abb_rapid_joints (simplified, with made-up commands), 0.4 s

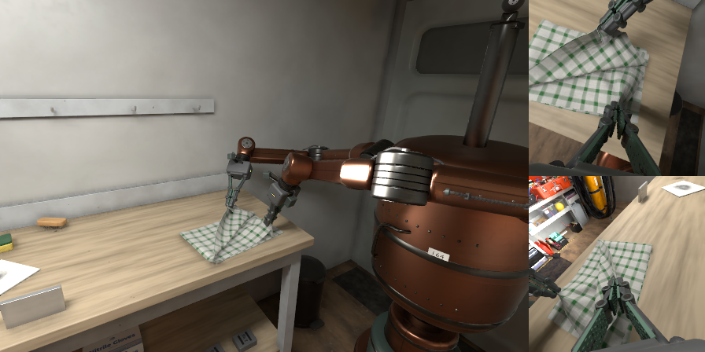R joints -24 70 33 82 -62 76 -72, 430 -604 91, 54 50 -68, 67 -74 -1, 3. L joints 113 -9 -85 82 86 -51 36, 350 -445 66, 5 -42 -91, -99 -14 1, 3. Torso joints 375. Camera 880 291 558, -53 -78 -33, -84 55 5
T_ROB_R: MoveAbsJ [-23.6,69.9,32.9,81.7,-62.0,75.9,-72.0], v10, fine, tool0;
T_ROB_R: g_MoveTo 2.5;
T_ROB_L: MoveAbsJ [112.7,-9.3,-85.0,81.7,86.1,-51.3,35.9], v10, fine, tool0;
T_ROB_L: g_MoveTo 2.6;
Set_torso [374.7];

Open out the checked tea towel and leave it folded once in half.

T_ROB_R: MoveAbsJ [-30.5,70.4,42.6,81.1,-59.3,73.5,-55.6], v200, fine, tool0;
T_ROB_R: g_MoveTo 5.3;
T_ROB_L: MoveAbsJ [114.5,-4.2,-79.5,83.9,89.4,-53.4,30.4], v150, fine, tool0;
T_ROB_L: g_MoveTo 5.6;
